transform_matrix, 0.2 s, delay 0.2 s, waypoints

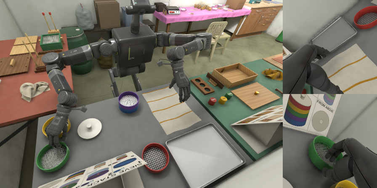R 511 -596 45, 25 -20 -95, 74 -60 32, 23, tips 15 28 124, 24 66 125, 7 65 126, -10 41 66, -21 39 59. L 540 52 178, 0 0 -100, -100 0 0, 96, tips 15 12 123, 21 -106 124, 4 -106 125, -13 -107 122, -28 -104 102. Base. Camera 952 -387 736, -62 32 -72, 41 91 5
right matrix: 0.630 0.736 0.246 0.511 0.776 -0.597 -0.201 -0.596 -0.001 0.318 -0.948 0.045; gripper: 0.023; thumb: 0.015 0.028 0.124; index: 0.024 0.066 0.125; middle: 0.007 0.065 0.126; ring: -0.010 0.041 0.066; little: -0.021 0.039 0.059
left matrix: 0.001 -1.000 -0.003 0.540 -1.000 -0.001 0.001 0.052 -0.002 0.003 -1.000 0.178; gripper: 0.096; thumb: 0.015 0.012 0.123; index: 0.021 -0.106 0.124; middle: 0.004 -0.106 0.125; ring: -0.013 -0.107 0.122; little: -0.028 -0.104 0.102
base: 0.000 0.000 0.000

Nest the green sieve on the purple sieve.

right matrix: 0.629 0.740 0.240 0.511 0.778 -0.598 -0.193 -0.596 0.001 0.308 -0.951 0.021; gripper: 0.008; thumb: 0.015 0.035 0.125; index: 0.024 0.058 0.125; middle: 0.007 0.055 0.126
left matrix: 0.001 -1.000 -0.002 0.540 -1.000 -0.001 0.000 0.052 0.000 0.002 -1.000 0.179
